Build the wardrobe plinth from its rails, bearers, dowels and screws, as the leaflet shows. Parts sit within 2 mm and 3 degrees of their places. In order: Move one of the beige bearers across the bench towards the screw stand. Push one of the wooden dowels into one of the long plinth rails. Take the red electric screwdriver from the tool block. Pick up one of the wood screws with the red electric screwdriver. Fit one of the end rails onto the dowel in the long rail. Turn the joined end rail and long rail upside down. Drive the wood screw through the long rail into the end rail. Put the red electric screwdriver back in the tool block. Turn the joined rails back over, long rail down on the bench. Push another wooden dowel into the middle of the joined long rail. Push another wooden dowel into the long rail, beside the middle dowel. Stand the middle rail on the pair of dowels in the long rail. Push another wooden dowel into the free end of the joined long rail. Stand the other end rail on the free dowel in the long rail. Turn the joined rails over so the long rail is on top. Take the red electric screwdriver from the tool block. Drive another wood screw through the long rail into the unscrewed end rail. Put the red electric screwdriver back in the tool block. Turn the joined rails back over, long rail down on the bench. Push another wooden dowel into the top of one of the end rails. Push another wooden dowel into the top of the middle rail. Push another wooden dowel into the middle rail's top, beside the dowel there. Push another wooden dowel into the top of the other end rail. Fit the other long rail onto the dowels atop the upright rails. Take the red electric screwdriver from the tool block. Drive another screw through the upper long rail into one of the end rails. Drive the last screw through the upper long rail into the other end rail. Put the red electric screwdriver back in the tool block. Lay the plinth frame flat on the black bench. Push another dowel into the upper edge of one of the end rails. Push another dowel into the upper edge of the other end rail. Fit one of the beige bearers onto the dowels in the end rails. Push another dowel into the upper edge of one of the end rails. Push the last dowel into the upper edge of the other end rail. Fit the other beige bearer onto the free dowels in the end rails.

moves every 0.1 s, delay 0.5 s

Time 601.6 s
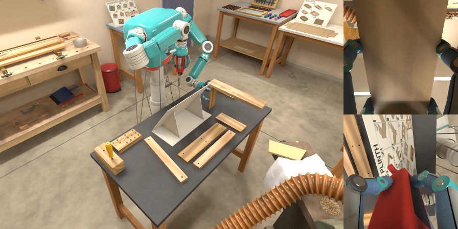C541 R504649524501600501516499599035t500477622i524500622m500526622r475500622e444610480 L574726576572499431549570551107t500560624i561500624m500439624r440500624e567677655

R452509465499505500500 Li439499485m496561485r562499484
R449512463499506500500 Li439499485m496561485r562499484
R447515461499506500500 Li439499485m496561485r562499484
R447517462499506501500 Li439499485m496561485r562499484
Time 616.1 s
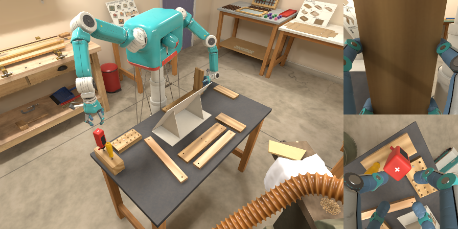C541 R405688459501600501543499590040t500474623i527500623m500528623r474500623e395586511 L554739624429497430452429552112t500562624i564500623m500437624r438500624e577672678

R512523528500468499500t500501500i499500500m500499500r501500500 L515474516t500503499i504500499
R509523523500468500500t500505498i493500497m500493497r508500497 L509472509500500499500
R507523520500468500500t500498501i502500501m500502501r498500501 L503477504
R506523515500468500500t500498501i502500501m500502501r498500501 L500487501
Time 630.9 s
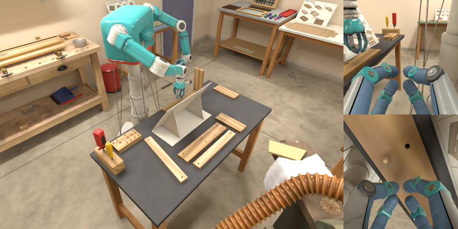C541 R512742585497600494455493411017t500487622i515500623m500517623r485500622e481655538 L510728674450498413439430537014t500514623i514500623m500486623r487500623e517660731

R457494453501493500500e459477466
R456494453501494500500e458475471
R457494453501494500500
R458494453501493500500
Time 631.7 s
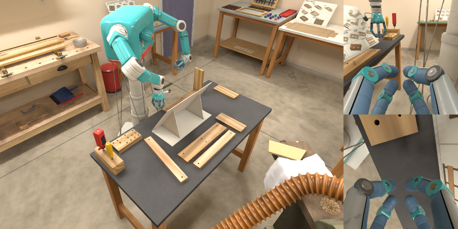C541 R472737542499600497475497403020t500483623i516500623m500516623r484500623e444636498 L510728674450498413439430537014t500514623i514500623m500486623r487500623e517660731

R457494453501494500500
R458494453501494500500
R460494455501493500500
R463494458500493500500
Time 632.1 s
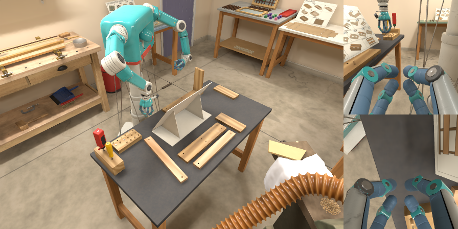C541 R456735525499600497485497401020t500483623i516500623m500516623r484500623e427627494 L510728674450498413439430537014t500514623i514500623m500486623r487500623e517660731

R470495466500495499500
R479496476500497499500
R489497488500498500500
hold
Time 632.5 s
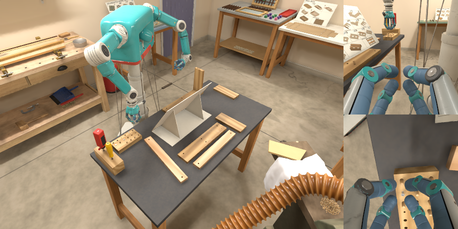C541 R437733505500600499494499400020t500483623i516500623m500516623r484500623e410615494 L510728674450498413439430537014t500514623i514500623m500486623r487500623e517660731

R500499500
hold
R500500500
R500509501
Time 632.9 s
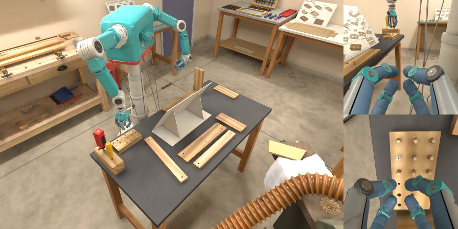C541 R426731492501600500500500400020t500483623i516500623m500516623r484500623e402610496 L510728674450498413439430537014t500514623i514500623m500486623r487500623e517660731

R499519502
R499528502
R500532502
R500528503
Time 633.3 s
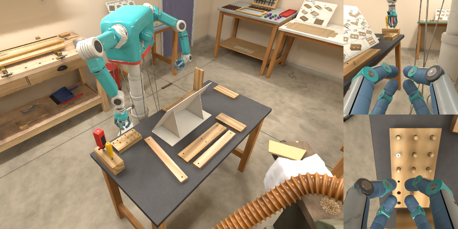C541 R426731492500600500501500400020t500483623i516500623m500516623r484500623e402610496 L510728674450498413439430537014t500514623i514500623m500486623r487500623e517660731

R499521502
R499511501500500500500
hold
hold
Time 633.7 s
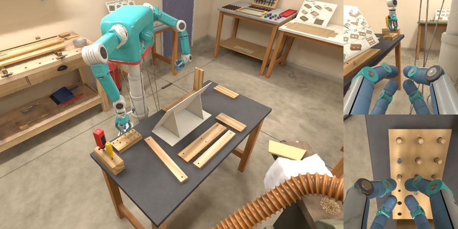C541 R425741492500600500501500400020t500483623i516500623m500516623r484500623e407616494 L510728674450498413439430537014t500514623i514500623m500486623r487500623e517660731

Rm500501500
hold
hold
R500499499
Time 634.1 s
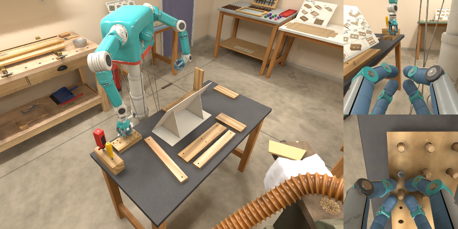C541 R425749493500600500501500400019t500483623i516500623m500516623r484500623e411625493 L510728674450498413439430537014t500514623i514500623m500486623r487500623e517660731

hold
hold
hold
Rt500505500i496500500m500495500r505500500
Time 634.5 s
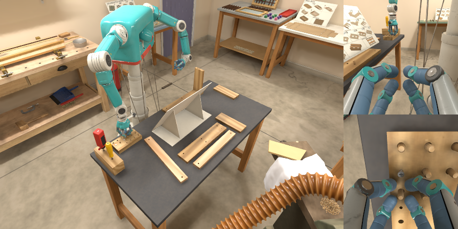C541 R425749493500600500501500400020t500483623i516500623m500517623r484500623e411625493 L510728674450498413439430537014t500514623i514500623m500486623r487500623e517660731

hold
R500500500t500505500i496500500m500495500r505500500
R500501500t500505500i495500500m500495500r505500500
Rt500505500i495500500m500495500r505500500
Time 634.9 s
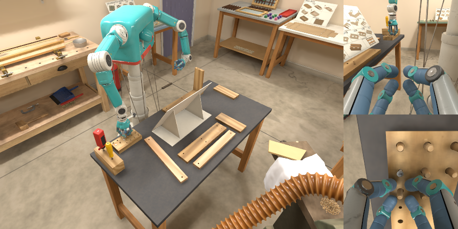C541 R426749493500600500501500400020t500483623i516500623m500517623r484500623e411625493 L510728674450498413439430537014t500514623i514500623m500486623r487500623e517660731

R499499500t500505500i495500500m500495500r505500500
R500488500t500499500i495500500m500499500r501500500
R501474502t500504498i495500497m500494497r506500497
R510465510t500509494i488500492m500487492r513500492
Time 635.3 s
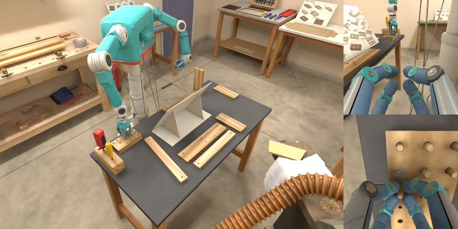C541 R426749492500600500500500400009t500489623i512500623m500512623r489500623e411625493 L510728674450498413439430537014t500514623i514500623m500486623r487500623e517660731

R520464521t500514491i482500487m500481487r520500487
R532471531i482500488m500481487
R540479539
R544483543t500512493e521505498
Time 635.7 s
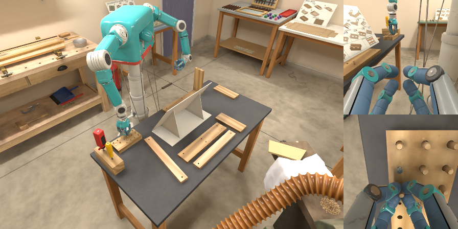C541 R426744493500600500501500400005t500491624i509500624m500510624r491500624e409620493 L510728674450498413439430537014t500514623i514500623m500486623r487500623e517660731

R545485543
R545487543
R544490544
R545493545501501500500
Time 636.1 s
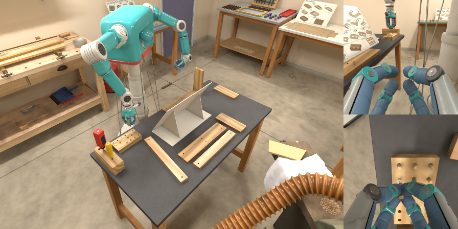C541 R439731505500600500501500400002t500493622i508500622m500509623r492500623e407614494 L510728674450498413439430537014t500514623i514500623m500486623r487500623e517660731

R546495545
R545497544
R545498544e554518516
R545500544e554518521
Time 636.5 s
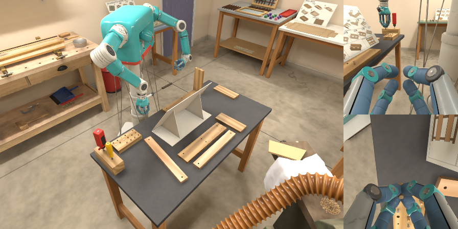C541 R458726523500600500501500400002t500493622i508500622m500508623r492500623e421619493 L510728674450498413439430537014t500514623i514500623m500486623r487500623e517660731

R545501544e552518526
R544504544e549518530
R544505544
R544508544
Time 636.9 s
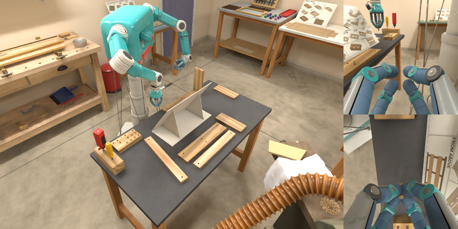C541 R479725542500600500500500400002t500493622i508500622m500508623r492500623e443627497 L510728674450498413439430537014t500514623i514500623m500486623r487500623e517660731

R544511543
R543513543
R542515541
R538518537
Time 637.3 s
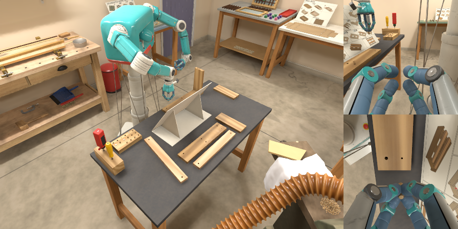C541 R499727561500600500500500400002t500493622i508500622m500508623r492500623e465635510 L510728674450498413439430537014t500514623i514500623m500486623r487500623e517660731

R531522531
R519524520
R508522508
R501513501
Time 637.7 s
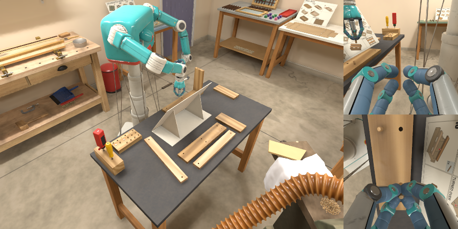C541 R518733580499600500500500400002t500493622i508500622m500508623r492500623e480645529 L510728674450498413439430537014t500514623i514500623m500486623r487500623e517660731

Ri484500490m499482488r519500487
R499499500499500499500
hold
hold
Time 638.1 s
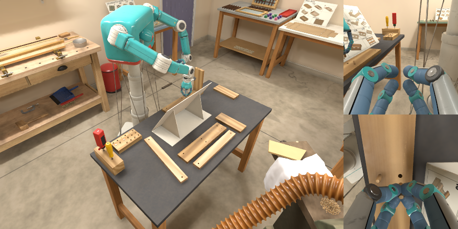C541 R527742589499600501500501400002t500493622i508500622m500508623r492500623e485652542 L510728674450498413439430537014t500514623i514500623m500486623r487500623e517660731

R499504499
R498509499
R497509500
R497507500
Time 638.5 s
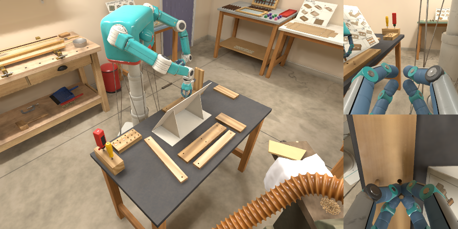C541 R528745589500600500500500400002t500493622i508500622m500508623r492500623e485654544 L510728674450498413439430537014t500514623i514500623m500486623r487500623e517660731

R498507500
R499507500
R500505500
Rm499482489
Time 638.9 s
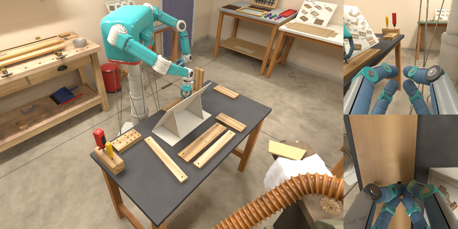C541 R527747589500600500500500400002t500493622i508500622m500508623r492500623e484655545 L510728674450498413439430537014t500514623i514500623m500486623r487500623e517660731

Rm499482489
Rm499482489
Rt500515490i479500486m499477484r524500483
Rt500524481i468500471m499465469r535500467
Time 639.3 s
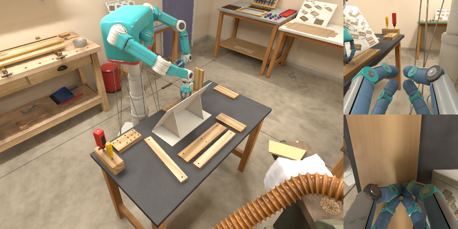C541 R527750589500600500500500400002t500493622i508500622m500509622r492500622e484657546 L510728674450498413439430537014t500514623i514500623m500486623r487500623e517660731

R500504500t500530473i462500459m499460456r540500454
R500506499i462500459m499460455
R500508499m499459455r540500454
R500510499i463500460m499459455
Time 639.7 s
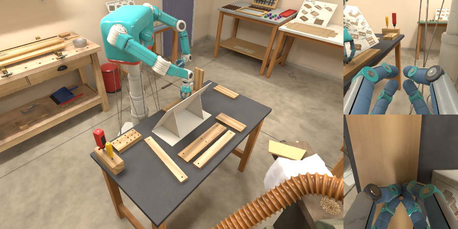C541 R527750589500600500500500400002t500493622i508500622m500509622r492500622e484657546 L510728674450498413439430537014t500514623i514500623m500486623r487500623e517660731

R499511499m499459456
R499510498t500528473i463500458m500459455r540500455
hold
R499506498
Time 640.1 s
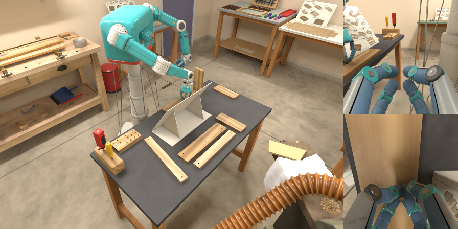C541 R527751589500600500500500400000t500495621i506500621m500509622r493500622e484658547 L510728674450498413439430537014t500514623i514500623m500486623r487500623e517660731

R499503497
R499501497
R500499497
R500499497t500527475r539500456
